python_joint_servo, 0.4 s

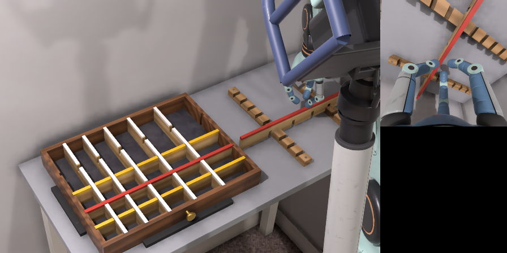R joints 28 27 100 5 46 -29, 427 -239 82, -1 0 -100, 100 -4 -1, 20, tips 0 -18 146, 16 9 146, -16 9 146. Torso joints 258. Base. Camera -368 746 1137, 57 -44 -69, -58 -81 3
arm.servo_j([0.495, 0.471, 1.743, 0.094, 0.801, -0.512])
arm.gripper.move(0.020)
arm.move_thumb(0.000, -0.018, 0.146)
arm.move_index(0.016, 0.009, 0.146)
arm.move_middle(-0.016, 0.009, 0.146)
torso.move(0.258)
base.move(0.000, 0.000, 0.000)

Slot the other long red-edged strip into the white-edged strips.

arm.servo_j([0.491, 0.522, 1.760, 0.101, 0.731, -0.517])
arm.gripper.move(0.015)
arm.move_thumb(0.000, -0.014, 0.146)
arm.move_index(0.012, 0.007, 0.146)
arm.move_middle(-0.012, 0.007, 0.146)
